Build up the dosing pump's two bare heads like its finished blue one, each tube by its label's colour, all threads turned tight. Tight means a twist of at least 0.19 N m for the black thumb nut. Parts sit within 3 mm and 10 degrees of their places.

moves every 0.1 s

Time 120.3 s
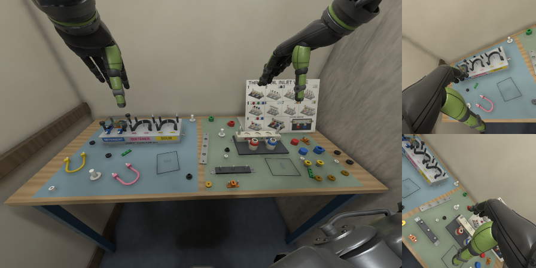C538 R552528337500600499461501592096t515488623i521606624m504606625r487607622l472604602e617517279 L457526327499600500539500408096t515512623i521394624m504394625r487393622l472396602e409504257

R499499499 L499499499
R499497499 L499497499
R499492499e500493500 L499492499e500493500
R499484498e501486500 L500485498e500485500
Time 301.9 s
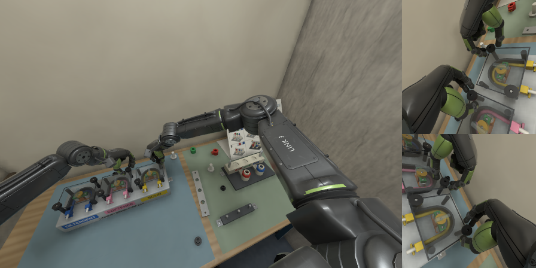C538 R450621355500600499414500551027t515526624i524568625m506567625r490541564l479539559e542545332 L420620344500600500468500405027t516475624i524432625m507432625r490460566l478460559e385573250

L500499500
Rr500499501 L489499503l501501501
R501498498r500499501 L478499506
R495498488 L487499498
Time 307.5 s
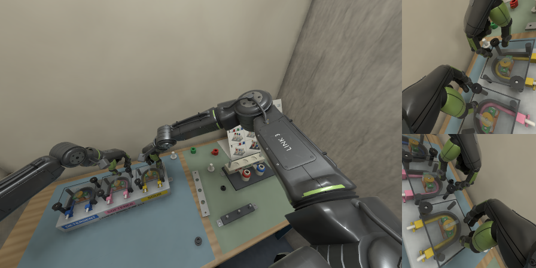C538 R448622350500600499414501551027t515525625i524568625m506567626r490540566l479539559e539541330 L417620343500600501469501405029t515474625i523427626m506432625r490460566l479461560e384573248

R520499502e515498502 L534498489
R523499519e515504503 L531500499i500509499
R519499526t500499500e510506502 L518500508499501500500m501505499
R508500524 L494499515i500501500
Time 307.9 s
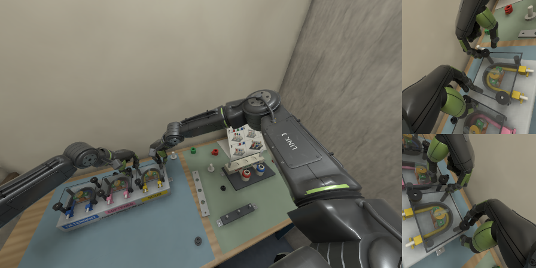C538 R454622358500600499414500551029t515526624i524572626m506568626r490540566l479539559e544541331 L425621344500600500468500405026t515473625i523434626m507432625r490460566l479461560e385573251

R495501515 L478499516i500499500m500501500
R483500496 L471499508
R479499480 L472499499
R485499472 L489499489t498496499
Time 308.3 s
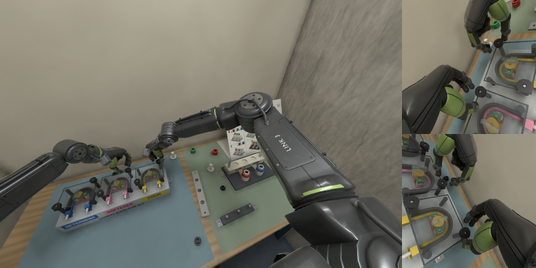C538 R448622355500600499414501551032t512521625i524568625m506567626r490540566l479539559e539542330 L414621346500600499468500405027t515474625i523433626m506432625r490460566l479461560e385573250

R494498471t504505500e494490497 L508498481
R509498485 L524498483
R520498502t500501500 L534499488t500501500
R523499518 L531500495i501509498
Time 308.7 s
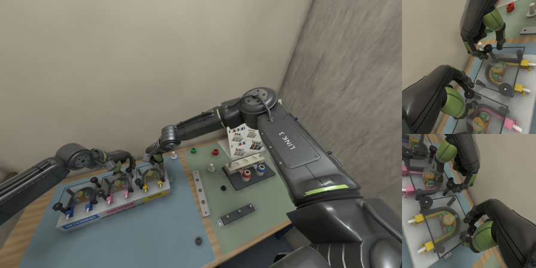C538 R452622351500600499414500550028t515526624i524568625m507571626r490540566l479539559e542539330 L424620341500600500468500405029t515474624i524431626m506428627r490460566l479461560e384573248

R519499527 L520500500
R512501525m499494498 L498499506i500501500m500504499
R503501515 L483500509m500501500
R493500497i499497500e490500499 L484499507i500499500
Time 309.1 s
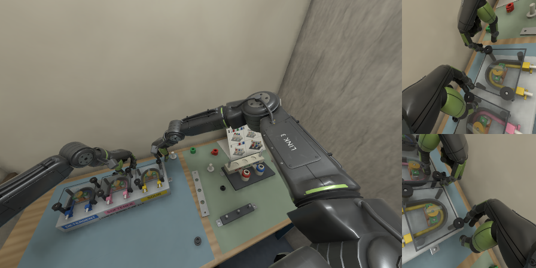C538 R454622360500600499414500551026t515526624i524568625m506567625r490540566l479539559e543542331 L421621344500600500468500405026t515474624i524433625m506433625r490460566l479461560e384573249

R487499483i500499500m500501500e485496498 L493499502
R490498484e490497498
R497498492e495499499
hold
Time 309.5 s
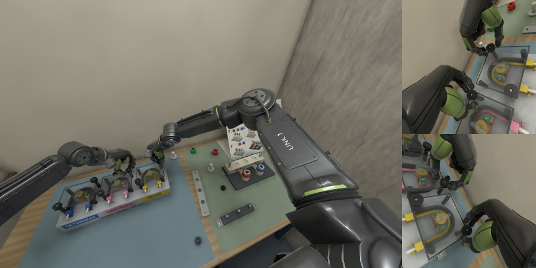C538 R451622355500600499414500551026t515526624i524567625m506568625r490540566l479539559e540540331 L421621344500600500468500405027t515474624i524433625m506433625r490460566l479461560e385573250

hold
hold
hold
hold
L501499498
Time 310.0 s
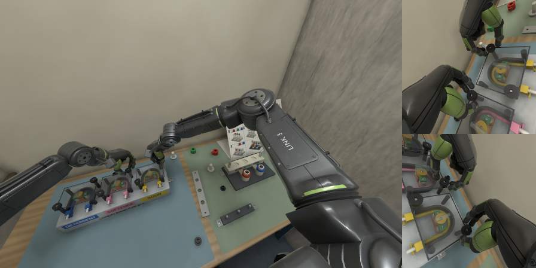C538 R451622355500600499414501551026t515526624i524567625m506568625r490540566l479539559e540540330 L421621344500600500468500405027t515474624i524433625m506433625r490460566l479461560e385573250

hold
L501499499
hold
hold
R501500499 L488498504
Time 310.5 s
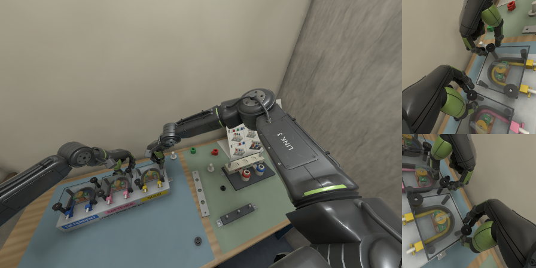C538 R451622355500600499414501551026t515526624i524567625m506568625r490540566l479539559e540540330 L420621344500600500468500405027t515474624i524433625m506433625r490460566l479461560e385573250

R500500497 L478497507
R494500487 L488497497
R490499478 L508499485
R501498485 L524499484e497498496
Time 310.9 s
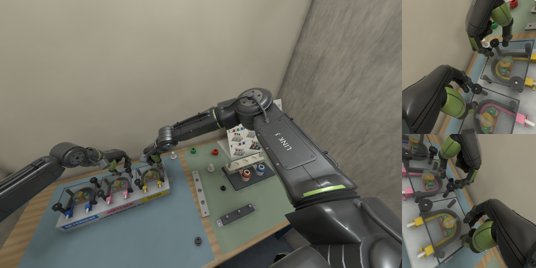C538 R448623350500600499414501551027t515526624i524567625m506568625r490540566l479539559e538539330 L417620343500600500469500405030t515474624i524427626m506433625r490460566l479461560e384573247

R516498502 L534499489i500503500
R522498519 L529500500i500508499
R519499528 L517500509
R507500524m499494499 L492499515i500501500
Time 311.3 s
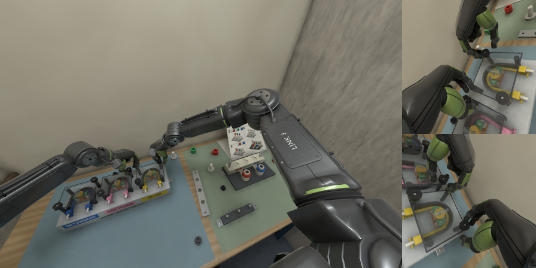C538 R454622358500600499414500551029t515526624i525571626m506569625r490540566l479539559e543540331 L425620345500600500468500405026t515474624i524433625m506432626r490460566l479461560e385573251

R494501514 L476499515i500499500
R482500494m500499500e479502498 L471499507
R479499479e480495496 L473499498t496495499
R486498472e486491496 L491499488
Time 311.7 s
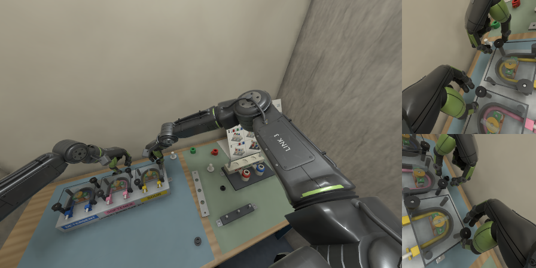C538 R448623355500600499414501551031t512521625i524567625m506567625r490540566l479539559e538541330 L414621346500600499468500405027t515475624i524432625m506433626r490460566l479461560e385572250

R495498472e495491497 L510499481
R510498487t502504500 L525499484
R521499504t501501500e519505504 L534500490
R523499520e522514506 L529500500i500509499
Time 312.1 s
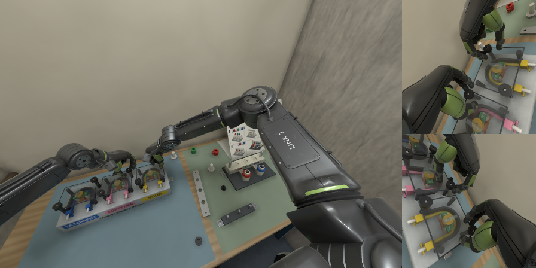C538 R452622352500600499414500550028t515526625i524567625m507571626r490540566l479539559e541538330 L424621342500600500468500405029t515474624i524431625m506429626r490460566l479461560e384573248

R519500527 L516500509
R507501524 L492498516i500501500m500502499
R494501514 L476499515i500499500
R482499493 L471499507
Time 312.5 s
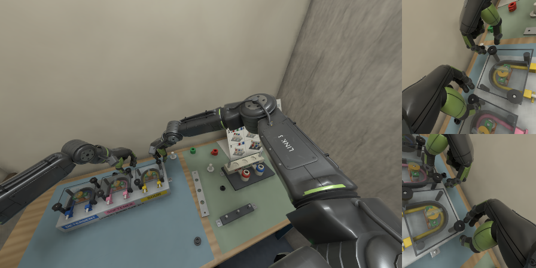C538 R451623360500600499414500551026t515526624i524567625m506567625r490540566l479539559e541544331 L419621347500600499468499405031t518479625i524433625m506433625r490460566l479461560e385573252

R478499478 L472499498
R485499472e486494497 L491499487
R496498473e495492498 L510498481t500499500
R511498488t502503500e507494500 L525498484
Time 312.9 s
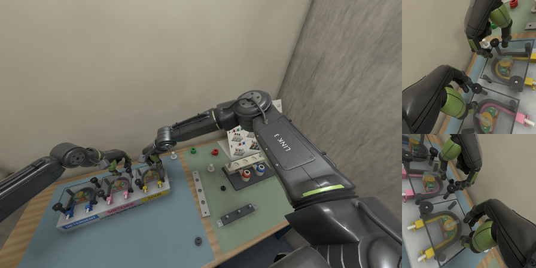C538 R448623350500600499414501551027t515525625i524567625m506567625r490540566l479539559e538541330 L417621343500600501469501405029t515474624i524426626m506433625r490460566l479461560e384573247

R521499504t500501500e515499502 L535500490
R523499519e514504503 L530500500i500509499
R518499526e509506502 L516500508
R507501523 L492499515i500501500
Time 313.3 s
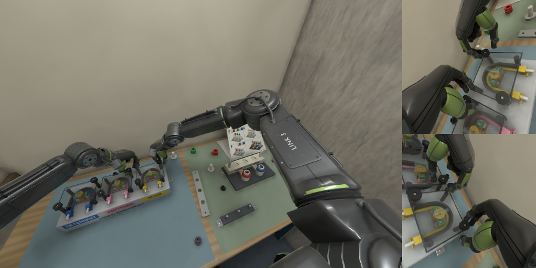C538 R454622358500600499414500551029t515526625i525571626m506568625r490540566l479539559e543541331 L425621344500600500468500405026t515474624i524434625m506432625r490460566l479461560e385574251

R494501514 L476499516i500499500
R482499494 L471499508
R479499479 L474499499
R486499472 L498500491e496497495
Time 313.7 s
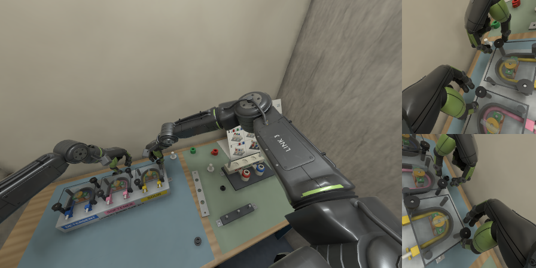C538 R448623355500600499414501551031t511521625i524567625m506567625r490540566l479539559e538542330 L415621346500600500468500405027t515474624i524433625m506433625r490460566l479461560e385573250

R495499471 L520499489
R510499487t503504499e505494500 L520498492
R521499505t501501500e514495501
R522499520
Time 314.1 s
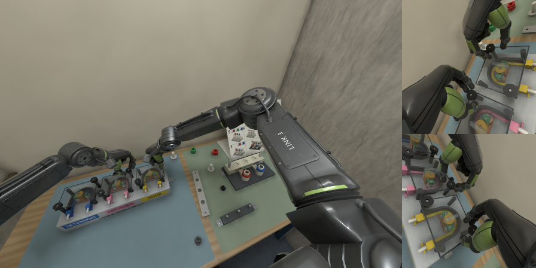C538 R451622352499600499414500550028t515526624i524567625m507572626r490540566l479539559e540539331 L421621344500600500468500405026t515474624i524433625m506433625r490460566l479461560e385573250

R518500529
R511501525
R503500514
R493499495500501500500 L502498499500501500500
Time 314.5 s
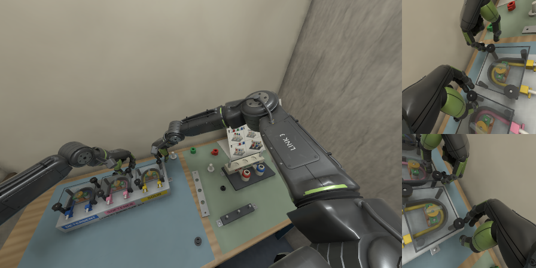C538 R454623360500600499414501551026t515526625i524567625m506567625r490540566l479539559e543542331 L421621344500600500468500405026t515474624i524433625m506433625r490460566l479461560e384573249

R488499482500500500500 L501499499
R491499484500490500500 L500499499500495500500
R497499493501479500500 L500499499500487500500
R501500498500473500500i500499500e513536505 L501499499500483501500
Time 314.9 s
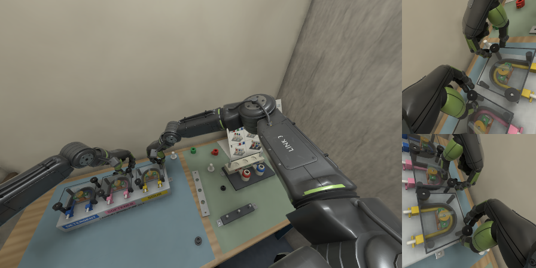C538 R450623355500600499406501533026t515526625i524567625m506567625r490540566l479539559e542544332 L421621345500600500479500402026t515474624i524433625m506433625r490460566l479461560e385573250

R502500500500470500500e511549504 L502499499500482501500e501499502
R503500501500468500500e502552500 L502499500500481500500
R502500500500466500500e490544496 L501499499500480500500
R502500499500462500500 L501499499500477500500
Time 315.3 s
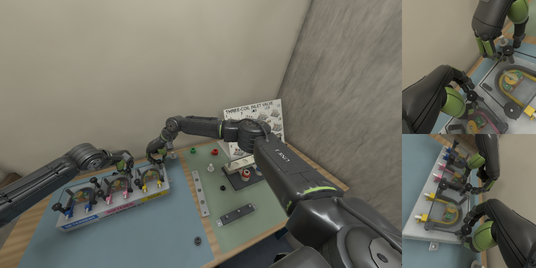C538 R450622356500600499401500485026t515526625i524567626m506567625r490540566l479539559e543563332 L420621344500600500509500400026t515474624i524433625m506433625r490460566l479461560e385573251

R501500498501461501500t500506500i500494500m500495500 L501500498500477500500t500495500i500505500m500504500
R500500498501475501500 L501499499500486500500
R500500498500495500500t500506500i500494500m500495500 L501499499500499500500t500495500i500505500m500504500
R501500499501518499500t500505498i500498499m500499499 L501499499500518500500t500500499i499500500m500501500
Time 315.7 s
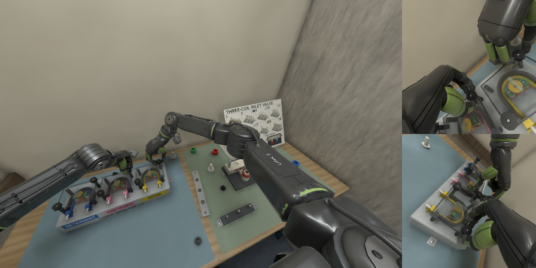C538 R450622355499600498408499462019t515528625i524562626m506563625r490540566l479539559e535567330 L421621344500600500520500402019t515470625i524437626m506436625r490460566l479461560e387574253

R501500499501534499500t501514496i499495498m500496498r500500498l500500498e528486507 L501499499500534500500t501485495i499507498m500506497r500500499l500500499e493493491
R501500499501539500500t503521493i499493497m500493496r500500497 L500498499500539500500t503472489i498513495m499513494r500500497l500500497
R501499499501535500500t504523492i498491497m500491496r500500497l501500497 L500498500501535500500t504465484i497518493m499517492
R501499499500533500500t505525490i498489496m499489495r500500497e507475502 L500497500501532500500t503467485r500500497l501500497
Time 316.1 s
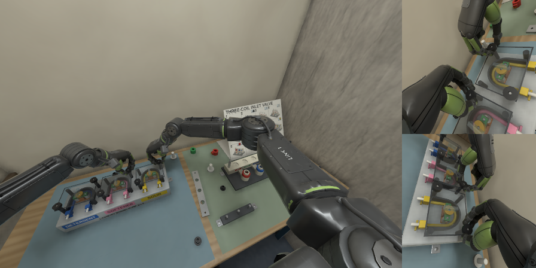C538 R450623355500600499401500514016t514531624i524561625m506563625r490540563l479539557e545560332 L421622344500600499468499405015t517467623i523438625m505438624r490460563l479461557e384572250

R500499499500532500500r500500497l501501498 L500497500501532500500r500500497l501499497
R500500499500532500500r500500497l500500498 L500498501500532500500t500469486
R501500499500532500500m500489495r500500497l500500498 L501498500500532500500t499470487i499516494m500514494r500500497l500500498
R501500500500535500500l500500498 L501498500500535500500t497473489i499515495m500512495r500500497l500500498
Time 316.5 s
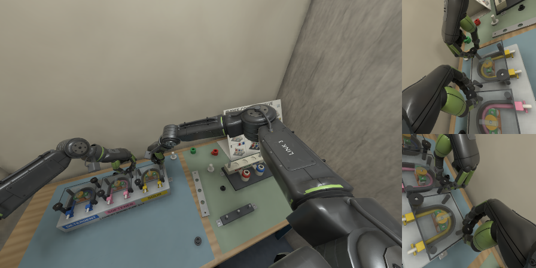C538 R451624355500600499418501557015t510532623i524560624m506563624r491540559l479539554e544552333 L421622344500600499428499431014t518467624i524438625m505438625r491460560l479461554e387573254

R501500501500542500500t509524491r500501497l500501498 L501498500500541500500t497475490i498513495m500511495l500500498
R501499501500545500500t513523492i497491497l500501498 L501498500500544500500t495483494i498510497m501508497r499499497l500499498
R502499500500543500500t514521493m500490496 L502498500500543500500m501507497
R501499500500539500500t513520493r499501499l500501499 L502498500500539500500t494480493i499512496m500508496l500499499
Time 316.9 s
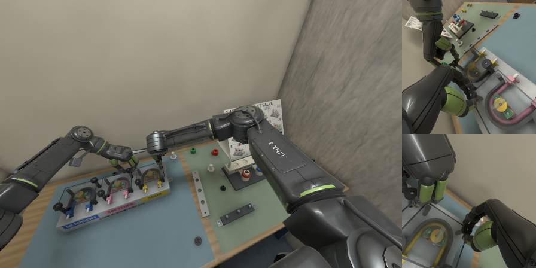C538 R451624356500600499467501594015t510532623i524561625m506562624r491541557l479541552e535552331 L421622345500600500401500485016t520468624i524437625m506438625r490459557l479460552e399572268

R501499499500526500500m499491496 L502498499500526500500t493480493r500498499l500499499
R501499499500511500500r499502499l500501499e496528498 Lt493479492m500507497e516494514
Rt513520494 L502498497500503501500t497479492m500505498
Rt513521493
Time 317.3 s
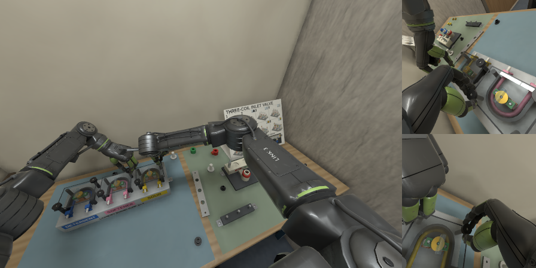C538 R451623355500600499482501598015t511531624i523562625m505562624r490543556l478542551e532559330 L421621344500600500400500501015t515468624i525437625m506440624r490458556l478459551e406569274

Ri498489496
Rt511519494i498491497m500493497 Lt498483494i498511497m500505498
R500499499500501500500t505508498i499496499m500497499 L502498498500501500500t499493498i499504499m500502499
Rt500499500i500501500m500501500 Lt500501500i500499500m500499500
R499499499500490501500t500497500i500503500m500503500 L502498498500490500500t500503500i500497500m500497500
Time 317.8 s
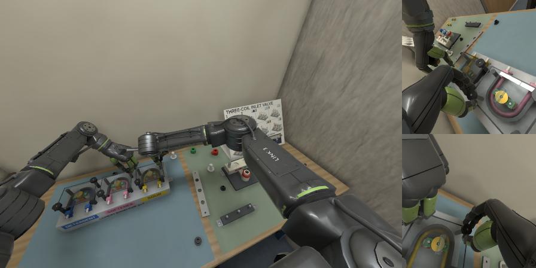C538 R451623355500600499483501598017t511530624i523562625m505562624r490543556l478542551e532559330 L421621344500600500400500502017t516470624i525436626m505439624r490457556l478459551e407569275

R500499499500475501500t501496500i500504500m500504500 L502498498500475500500t499503500i500496500m500496500
R501499498500467500500 L501499497500467500500e467509470
R501499498500464500500m500501500 L500499498500463500500
R501499499500462501500m500499500e522493503 L501499498500461500500
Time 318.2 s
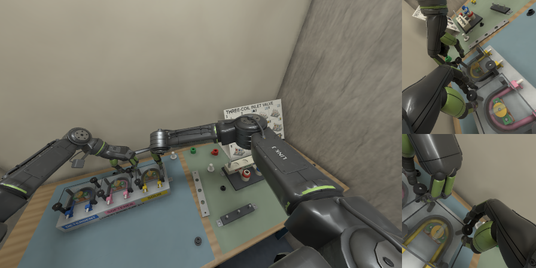C538 R450623355501600499442501581024t512527624i523566625m505566624r490543556l478542551e541559332 L421621344500600500409500458024t515473624i525432626m505435624r490457556l478459551e394573262

R502499500500461501500t500498500l500500501 L501499498500461500500m500499500r500500501l500500501
R503499500501462501500r500500501 L501498499500462500500t500501500r500500503l500500503e483495478
R502499500500464501500t501499500m500501500r500499502 L501498499501464499500i499500500m501499501r500500503
R501499500500466500500m500501500l500500501 L502498499501466499500m501498501r500501504l500501503
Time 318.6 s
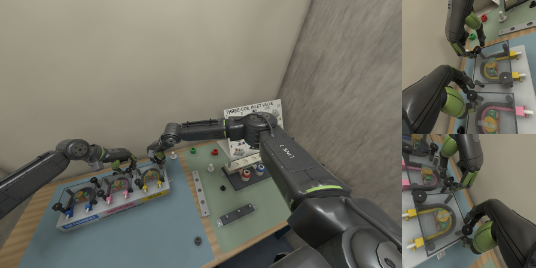C538 R450623355500600499408500538026t512525624i523566625m505565624r490542557l478542552e547558333 L420621344499600500445500416025t515473624i525432626m505434624r490458559l478459553e385571252

R501500499500468500500t503504501i500496500m501497501r500498509l501497508 L502500499500469500500t500496500i499506500m501503501r500502507l501502506e498508493
R501499498500480501500m501497501 L501499500500480500500m500504500
R501499498500495501500t502504500i500496500m501496500 L501499499500495500500t500496500i500506500m500505500r500501504
R501499499501512500500t501506498m500498499 L500498499500512500500t501495499i500503499m500502499
